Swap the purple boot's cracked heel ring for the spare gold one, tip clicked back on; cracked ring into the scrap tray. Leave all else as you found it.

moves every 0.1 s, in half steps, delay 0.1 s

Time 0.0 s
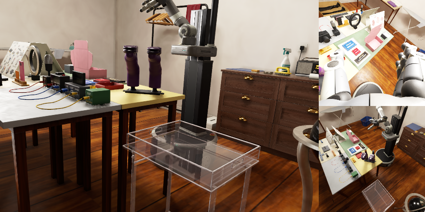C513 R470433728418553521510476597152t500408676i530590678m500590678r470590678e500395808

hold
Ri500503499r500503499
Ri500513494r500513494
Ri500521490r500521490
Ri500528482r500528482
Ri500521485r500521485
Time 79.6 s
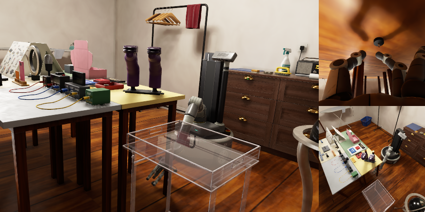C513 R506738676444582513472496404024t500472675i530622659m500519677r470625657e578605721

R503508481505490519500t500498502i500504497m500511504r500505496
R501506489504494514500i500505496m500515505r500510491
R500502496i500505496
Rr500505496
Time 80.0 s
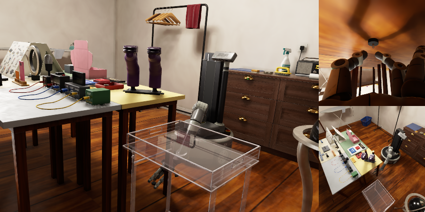C513 R506739672432572512479497402024t500474676i530621660m500522678r470621660e588613716

Ri500503497r500504496
Rr500503497
R500502500r500501499
R501508498
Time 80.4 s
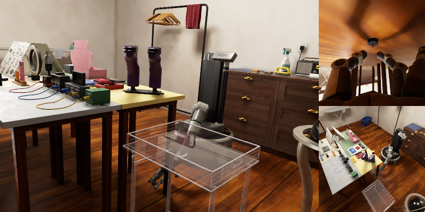C513 R506739672431572512479497402027t500474676i530624657m500524678r470625657e588613716

R501514498
R500516500
R500516500498500499500
R500516500
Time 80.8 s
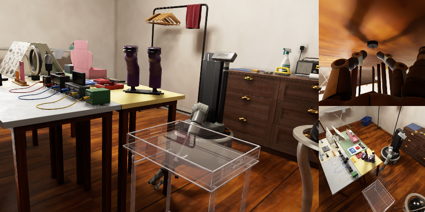C513 R506741672431572512479497402027t500474676i530625657m500524678r470625657e588615716

R500512500
R500508500
R500504500
hold
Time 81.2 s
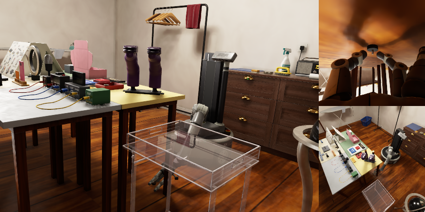C513 R506744672432572512479496402027t500474676i530625657m500524678r470625657e588617715

hold
Rt500503501i500502499m500498500r500501499
Rt500504500m500495499
Rt500505500
Rt500506500i500502498m500495499
Rt500506499i500502498m500496499
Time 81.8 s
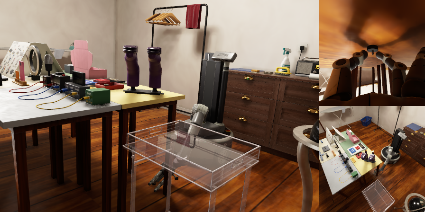C513 R506744672432572512479496402020t500477676i530626656m500520678r470626656e588617715

Rt500506499m500496499
Rt500506499i500502498m500496499
Rt500506499m500496499
Rt500506499m500496499
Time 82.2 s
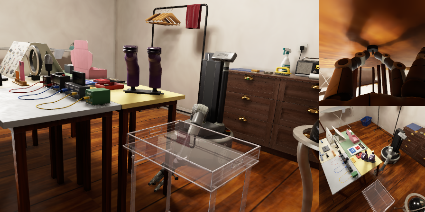C513 R506744672432572512479496402010t500483676i530627655m500516677r470626656e588617715

Rt500506499m500496499
Rt500506498m500496499
Rt500506498
Rt500507498
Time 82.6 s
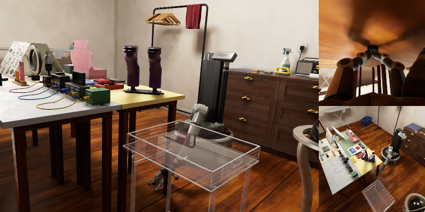C513 R506744672432572512479496402003t500488675i530629653m500514676r470626656e588617715

hold
Rt500507498
Rt500508497
Rt500509496
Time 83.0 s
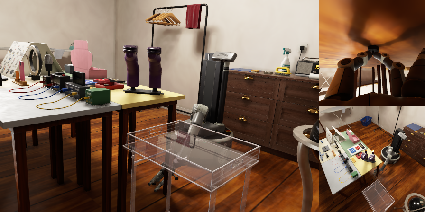C513 R506744672432572512479496402002t500489676i530629653m500514677r470626656e588617715

hold
hold
R500496500
R500492500
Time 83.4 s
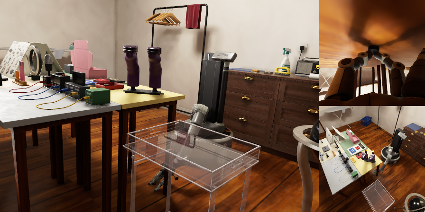C513 R506744672432572512479496402002t500490675i530629653m500516677r470626656e588617715

R500490500
R500486500t500497500
R502484505498502495500t500495501
R504484514497504489500t500495501
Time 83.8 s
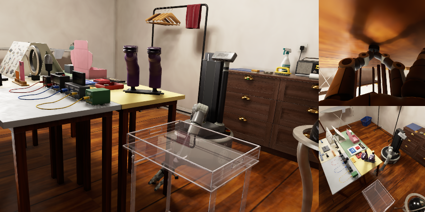C513 R506742672432572512479496402000t500493674i530629653m500515677r470626656e588615716

R504488518497504485500t500498500
R505488519495506479500t500501500
R505488523493508476500m500499500
R506488526490508472500t500502500
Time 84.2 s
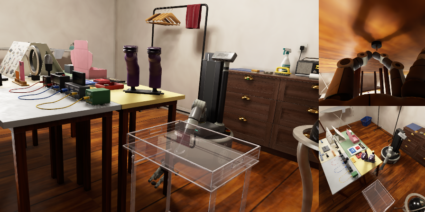C513 R507739676443581512475496403000t500489674i530629653m500511676r470626656e579604721

R507492529491510467500
R506494526489510466500
R506496526489510466500
R506498526487510465500
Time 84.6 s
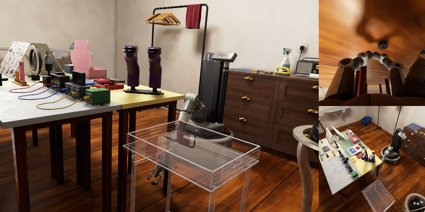C513 R509738682463593508467495406000t500490674i530629653m500512676r470626656e562595732

R504498525486510467500
R503502524486510467500
R503502524484510466500
R503504524484510466500
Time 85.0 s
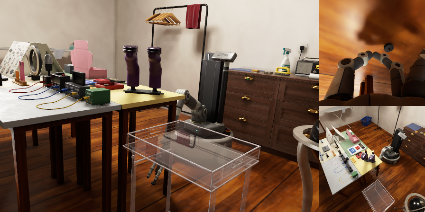C513 R511738686484599502460495408000t500490674i530629653m500512676r470626656e549593741

R502506522484510466500
R502508522482510467500
R500508521482512467500
R501510519482512467500
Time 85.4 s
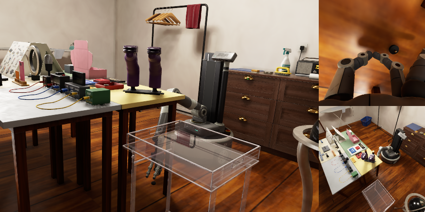C513 R512739691507599490453495412000t500490674i530629653m500512676r470626656e532595757

R501510519481510469500
R502512517480510471500
R502512517478510470500
R500512516478510470500
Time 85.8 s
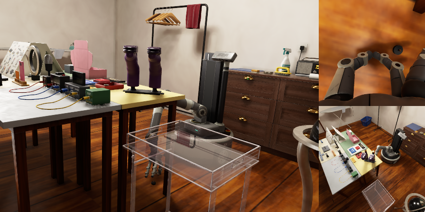C513 R513740694528593476445495417000t500490674i530629653m500512676r470626656e517604774

R499512513477510471500
R500514512479510472500
R500512512478508474500
R500512509479508477500
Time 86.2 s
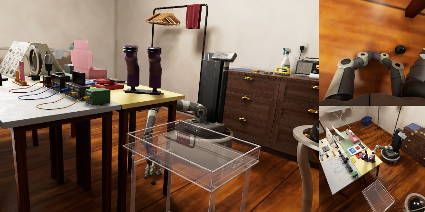C513 R513743697544580459438494422000t500490674i530629653m500512676r470626656e508619792

R499510506485508482500
R501506503491504488500
R499502502495502493500
hold
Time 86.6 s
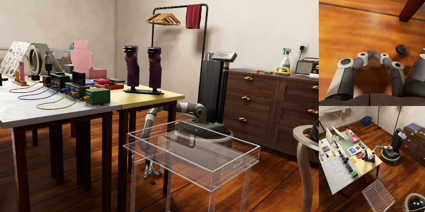C513 R514744698552568448433494426000t500490674i530629653m500512676r470626656e504631802

R500500500
hold
Rt500490502i500496504m500506502r500499501
R500494500503498504500t500482502m500514502
R501486498507498508500t500474501m500522501
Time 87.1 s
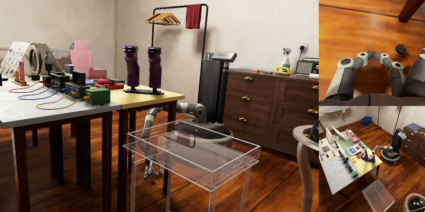C513 R514744698553567447433495426000t500489675i530628654m500512676r470626656e504632803

R500482496509496512500
R500482496511494513500m500512500
R500482496513494514500
R501482494516494516500
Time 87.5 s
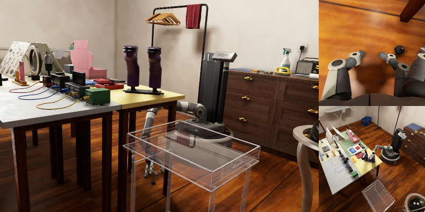C513 R514741697548575454436494423045t500465676i530625657m500533678r470625657e507620796

R499484493517492519500
R500484491518492521500
R500486488519490524500
R499486486519490527500e543442426
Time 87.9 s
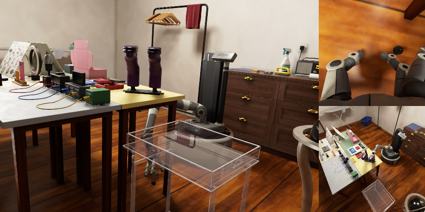C513 R513738696540585465440495420047t500464676i530625657m500534678r470625657e511610787

R500488484520490529500e550446422
R500490484520490529500
R499492481520488529500
R497494480519488531500
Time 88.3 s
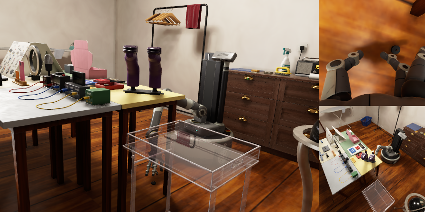C513 R513736693521596483449496414048t500464676i530625657m500534678r470625657e525597767

R496496477519490531500
R496500477519490531500
R496502477518488533500
R496502477516488534500
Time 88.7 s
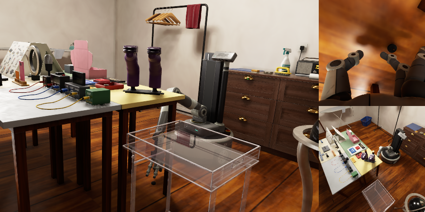C513 R511735689499600497457497410048t500464676i530625657m500534678r470625657e540592750

R496504475516488534500
R494506474516488534500
R495508472514488533500
R493508471513490535500
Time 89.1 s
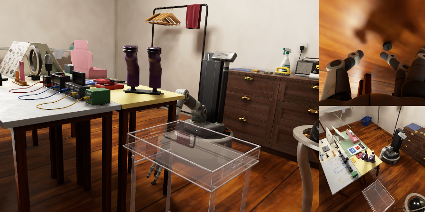C513 R510736684477597506465497407048t500464676i530625657m500534678r470625657e553593738

R491510470513490535500
R493512471513488535500
R491512470511488534500
R491510470509490530500
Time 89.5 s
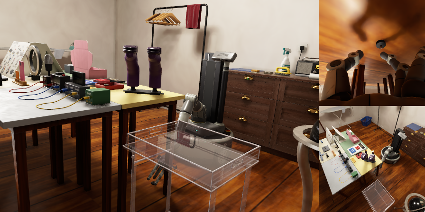C513 R507737677451586512474498403048t500464676i530625657m500534678r470625657e574603723

R493508476507492524500
R494506483504494518500
R496506491
R499504497501498503500
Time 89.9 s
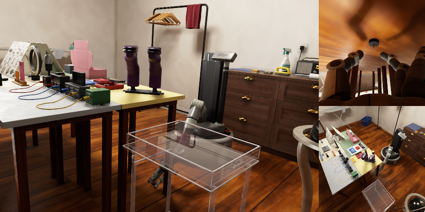C513 R505738672437577512479498402048t500464676i530625657m500534678r470625657e581610719

hold
hold
R500506500
R498512499
